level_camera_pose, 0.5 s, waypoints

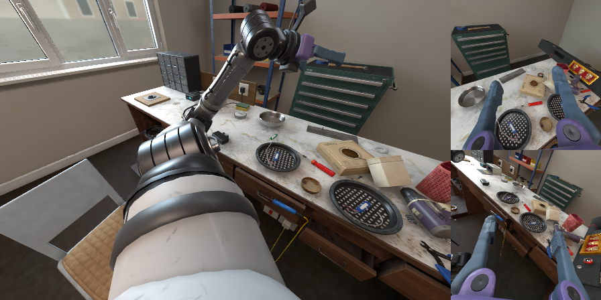R 363 254 -47, 4 25 97, 100 -6 -3, 100. L 257 79 473, 89 28 35, 43 -28 -86, 91. Camera 495, 0 64 77, 100 0 0
R591563238504525597600494497100 L564520368589528535543472414091

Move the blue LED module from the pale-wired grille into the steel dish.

L564545374577541549561478424075
